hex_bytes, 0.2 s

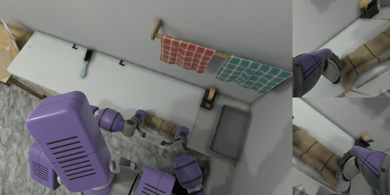R 106 1144 195, 0 100 0, 40 0 92, 22, tips 15 28 124, 21 65 126, 4 66 126, -12 66 121. L -114 1144 291, 0 100 1, -40 0 -92, 23, tips 15 -28 125, 21 -66 125, 4 -66 125, -13 -66 122. Base. Camera 1965, -8 93 36, 100 8 0

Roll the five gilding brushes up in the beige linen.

800800809800800800C3580080080080080080080080080080080080080080180C800800800C3D800800800800800800800800800800800800800800800
